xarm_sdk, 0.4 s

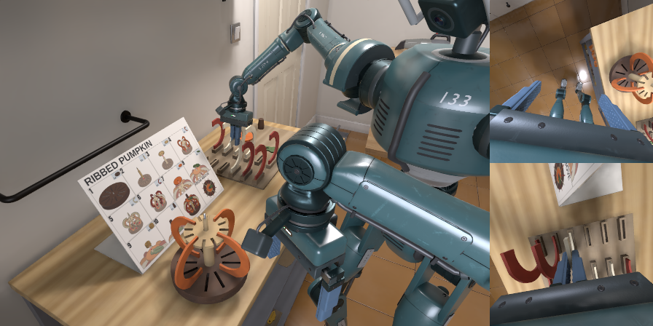R 212 -591 144, 13 8 -99, 54 -84 0, 6. L 477 109 327, 0 0 -100, 0 -100 0, 110. Base. Camera 686 334 719, -41 -73 -54, -87 49 -1
right.set_servo_cartesian([211.9, -591.3, 143.6, -179.9, -8.7, 32.4])
right.set_gripper_position(43)
left.set_servo_cartesian([476.7, 109.3, 326.5, 180.0, 0.0, 0.0])
left.set_gripper_position(850)
base.move(0.0, 0.0, 0.0)

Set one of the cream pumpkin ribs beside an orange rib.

right.set_servo_cartesian([225.8, -571.9, 193.4, -180.9, -8.2, 40.9])
right.set_gripper_position(0)
left.set_servo_cartesian([476.7, 109.5, 326.7, 180.0, 0.0, 0.0])
base.move(-0.1, -0.1, 0.0)
